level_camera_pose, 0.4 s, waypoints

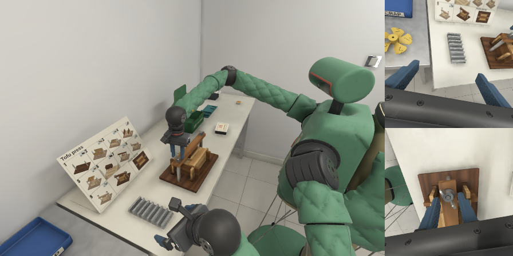R -71 570 730, 0 100 0, -94 0 33, 34. L -53 520 348, -52 66 54, 67 -8 74, 110. Base. Camera 753, 0 50 87, 100 0 0
R482642433500600500406500533034 L487630337448566554567492574110 B500500500

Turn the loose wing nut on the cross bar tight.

R482645432500600500406500533034
